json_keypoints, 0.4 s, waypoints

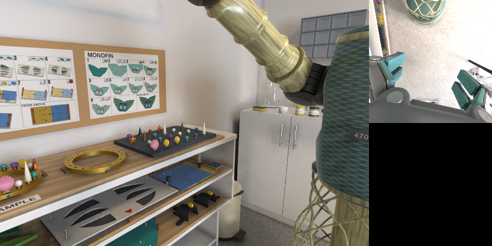R 537 229 1074, 0 0 -100, 0 100 0, 112. Base. Camera 906 213 1162, -56 -80 -21, -82 58 0
{"arm": {"points": [536.8, 229.2, 1194.3, 536.9, 163.3, 1074.3, 537.0, 295.2, 1074.4]}, "base": [0.0, 0.0, 0.000]}

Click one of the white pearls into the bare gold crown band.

{"arm": {"points": [536.9, 229.3, 1194.2, 537.0, 163.4, 1074.2, 537.1, 295.4, 1074.2]}, "base": [109.5, 0.0, 0.000]}
